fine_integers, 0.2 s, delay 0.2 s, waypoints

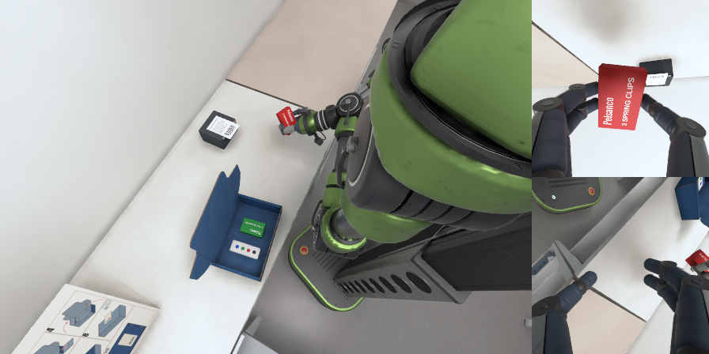R 362 -223 173, 13 58 -81, 12 80 59, 60, tips 0 -39 145, 12 38 147, -12 38 147. L 465 16 201, 76 3 -65, -2 100 2, 47, tips 0 31 145, 12 -32 147, -12 -32 147. Base. Camera 85 402 903, 35 -24 -91, -64 -77 -4
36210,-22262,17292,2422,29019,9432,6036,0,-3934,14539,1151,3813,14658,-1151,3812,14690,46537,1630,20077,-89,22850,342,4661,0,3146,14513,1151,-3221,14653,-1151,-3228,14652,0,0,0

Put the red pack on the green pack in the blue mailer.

36147,-22312,17306,2378,28949,9369,6026,0,-3900,14534,1151,3847,14661,-1152,3846,14694,46474,1573,20124,-85,22840,360,3278,0,2134,14286,1152,-2448,14496,-1152,-2377,14482,-5097,4813,2446
